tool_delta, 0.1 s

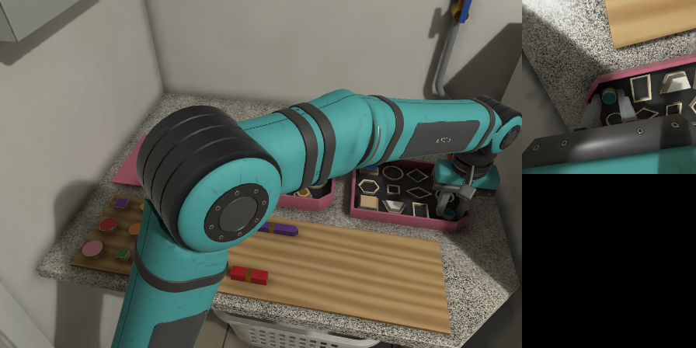R 388 651 584, 0 100 0, -98 0 21, 29. Camera 678, -2 68 74, 100 2 0

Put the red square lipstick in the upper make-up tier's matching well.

R504506480500500497501
